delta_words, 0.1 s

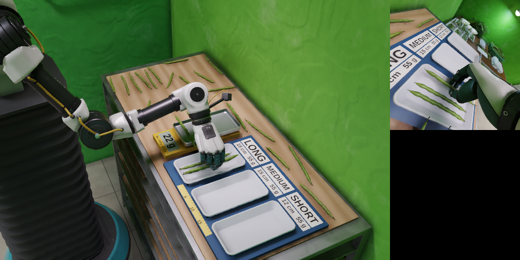R 59 905 909, 0 100 0, 44 0 -90, 7, tips 15 34 124, 24 57 125, 6 56 126, -10 41 63, -21 39 57. Base. Camera 966, 0 65 76, 100 0 0

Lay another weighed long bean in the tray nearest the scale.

R left 1 down 10 ccw 2 close 7t500503499i500499500m500498499r500500500l500500500 B500500500
